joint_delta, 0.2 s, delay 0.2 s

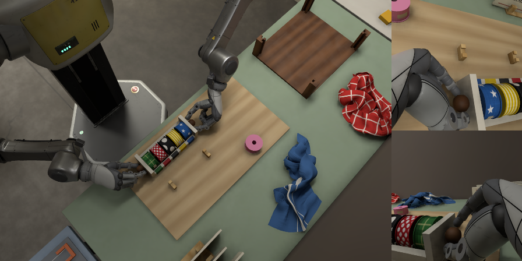R joints -7 40 -34 125 6 -15 66, 492 -125 58, 29 77 -57, 88 1 47, 17, tips 15 27 134, 16 74 136, 7 47 80, -11 43 71. L joints 64 71 -103 126 34 -16 130, 494 122 54, -32 -77 -55, -86 0 51, 17, tips 15 -28 134, 16 -75 136, 7 -47 79, -11 -43 71. Torso joints 760. Base. Camera 798 -164 1093, -25 24 -94, 69 72 0

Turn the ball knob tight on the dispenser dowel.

R470457516457456611437499t500500500i500500500m500500500r500500500 L667460329477676582462501t500500500i500500500m500500500r500500500 T502 B500500500
